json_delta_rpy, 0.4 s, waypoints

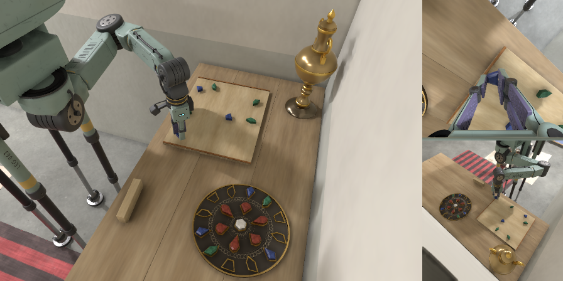R 490 206 73, 0 0 -100, -71 71 0, 21. Base. Camera 862 -341 794, -28 59 -76, 90 43 0

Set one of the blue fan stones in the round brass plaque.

{"arm": {"position": {"x": 130.9, "y": -97.6, "z": 3.6}, "rotation": {"roll": -0.1, "pitch": 0.0, "yaw": 15.2}, "grip": 0.00}}
